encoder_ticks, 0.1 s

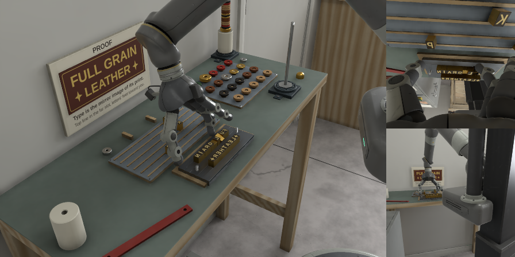R joints -24 41 -28 96 4 81 72, 551 75 43, -31 14 -94, -35 -94 -2, 120, tips 0 -72 176, 30 125 157, 0 71 178, -30 123 159. Torso joints 803. Base. Camera 333 833 631, 23 -79 -57, -97 -26 -3
1773,2513,1731,3140,2095,2975,2862,120,0,-72,176,30,125,157,0,71,178,-30,123,159,803,0,0,2048

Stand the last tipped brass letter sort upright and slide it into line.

1770,2511,1731,3147,2097,2970,2864,120,0,-72,175,30,125,157,0,71,178,-30,125,156,803,0,0,2048
